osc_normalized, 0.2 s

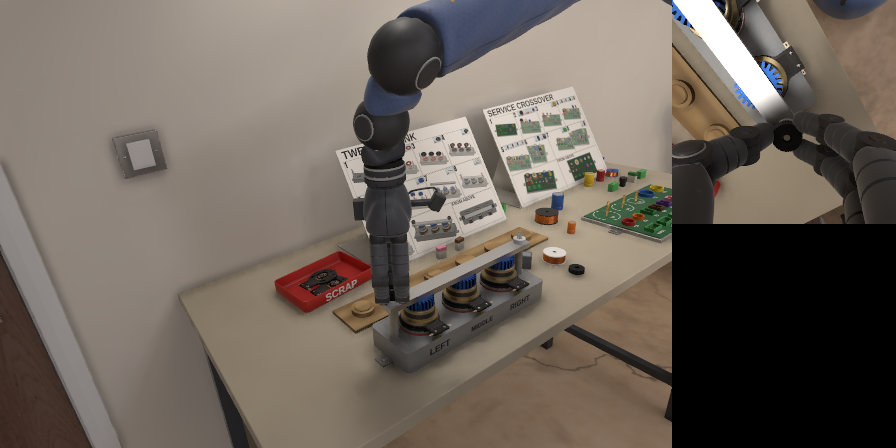R 718 151 995, 0 0 -100, -66 75 0, 16, tips 0 -20 175, 15 17 176, -15 20 177. Base. Camera 296 594 1382, 71 -58 -40, -66 -74 -11

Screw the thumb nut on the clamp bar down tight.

[-0.004, -0.001, 0.003, 0.000, 0.001, -0.582, 0.99, 0.000, 0.000, 0.000, 0.000, 0.000, 0.000, 0.000, 0.000, 0.000, 0.000, 0.000, 0.000]
